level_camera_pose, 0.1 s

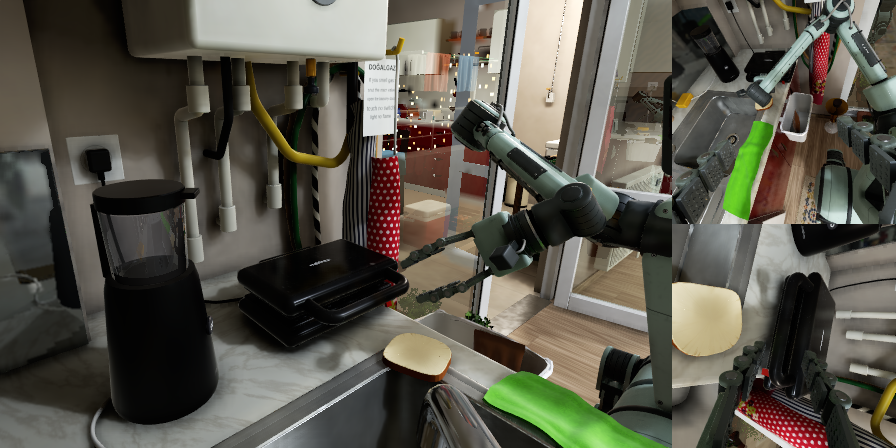R 140 293 617, -77 56 31, -40 -80 45, 48. L 551 11 513, -71 62 34, 44 2 90, 116. Camera 418, 0 31 95, 100 -1 0
R535573404423556531460420545048 L638503378429562534544502590116

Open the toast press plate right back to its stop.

R529578406
